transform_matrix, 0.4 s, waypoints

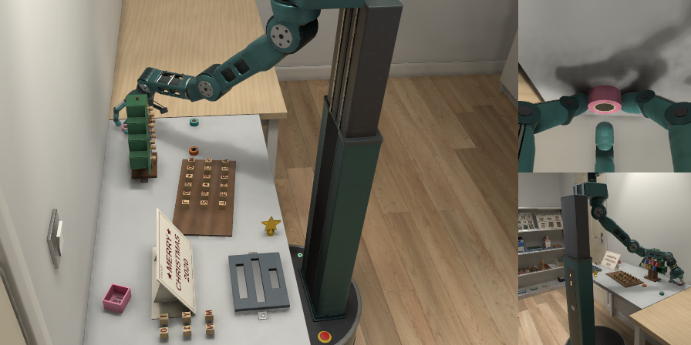R 553 -385 23, 57 2 -82, 37 89 28, 29, tips 0 -25 152, 22 13 152, -15 9 149. Base. Camera 421 1322 1228, -16 -75 -64, -98 17 4
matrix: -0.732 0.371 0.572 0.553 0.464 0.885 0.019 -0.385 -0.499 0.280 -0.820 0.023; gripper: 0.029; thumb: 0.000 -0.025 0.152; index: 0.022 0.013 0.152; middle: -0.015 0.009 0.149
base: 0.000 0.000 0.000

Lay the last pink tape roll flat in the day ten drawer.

matrix: -0.733 0.366 0.573 0.538 0.460 0.888 0.021 -0.385 -0.501 0.279 -0.819 0.047; gripper: 0.014; thumb: 0.000 -0.020 0.150; index: 0.015 0.009 0.149
